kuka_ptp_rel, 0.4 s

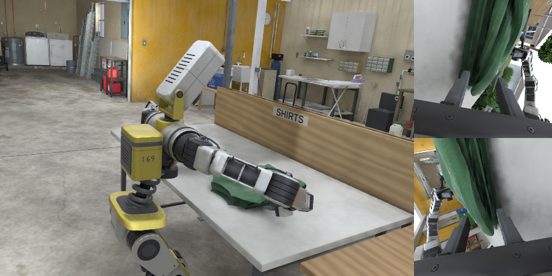R joints 80 66 -108 97 -18 53 -17, 400 -169 857, -4 92 -39, 2 -39 -92, 45. L joints 86 73 -116 106 -15 46 -18, 380 179 862, 5 -92 -39, 2 -39 92, 45. Torso joints 346. Base. Camera -463 -1200 1465, 47 84 -27, 88 -46 8

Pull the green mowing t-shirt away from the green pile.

R: PTP_REL {A1 -0.33, A2 -1.49, A3 0.25, A4 1.10, A5 -0.25, A6 -2.46, A7 0.92}
L: PTP_REL {A1 -0.19, A2 -1.49, A3 0.44, A4 0.80, A5 0.00, A6 -2.07, A7 0.93}
